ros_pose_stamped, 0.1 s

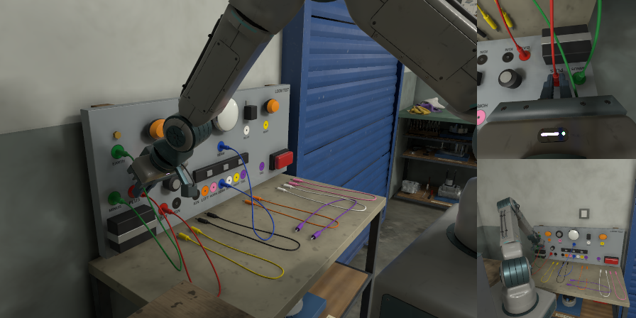R 675 277 167, 70 10 -71, -14 99 0, 11. Base. Camera 8 620 453, 69 -67 -29, -69 -72 0
pose: {position: {x: 0.6753, y: 0.2768, z: 0.1665}, orientation: {x: -0.063, y: 0.922, z: 0.027, w: 0.380}}
gripper: {position: 0.0110}
base: {forward: 0.0000, left: 0.0000, turn_left: 0.000}

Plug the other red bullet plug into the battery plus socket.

pose: {position: {x: 0.6794, y: 0.2775, z: 0.1663}, orientation: {x: -0.064, y: 0.922, z: 0.027, w: 0.382}}
gripper: {position: 0.0000}
base: {forward: 0.0002, left: 0.0000, turn_left: 0.000}
